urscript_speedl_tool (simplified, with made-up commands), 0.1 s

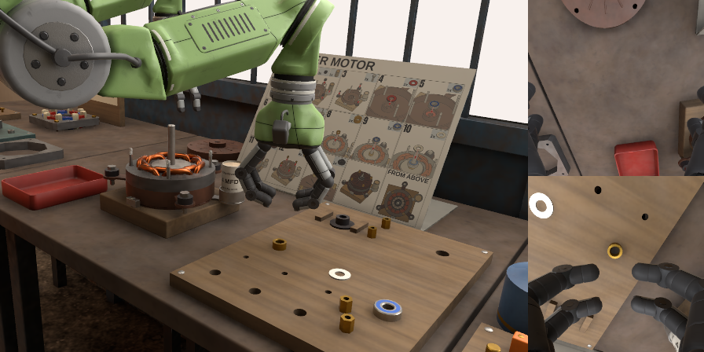R 42 249 661, -1 100 0, -98 -1 18, 29, tips 18 -22 131, 18 22 130, -18 22 131, -18 -22 130. L -201 184 1080, 0 100 0, 65 0 -76, 126, tips 19 87 139, 18 -86 139, -18 -86 139, -18 86 139. Base. Camera 307, 2 30 95, 100 -6 0

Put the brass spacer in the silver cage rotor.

right: speedl(in_tool([0.003, -0.002, 0.038, 0.00, 0.00, 0.00]), a=5)
right: rq_move(198)
right: set_thumb([0.000, 0.000, 0.000])
right: set_index([0.000, 0.000, 0.000])
right: set_middle([0.000, 0.000, 0.000])
right: set_ring([0.000, 0.000, 0.000])
left: speedl(in_tool([0.000, 0.000, 0.000, 0.00, 0.00, 0.00]), a=5)
left: rq_move(0)
left: set_thumb([0.000, 0.000, 0.000])
left: set_index([0.000, 0.000, 0.000])
left: set_middle([0.000, 0.000, 0.000])
left: set_ring([0.000, 0.000, 0.000])
set_base([0.000, 0.000, 0.00])
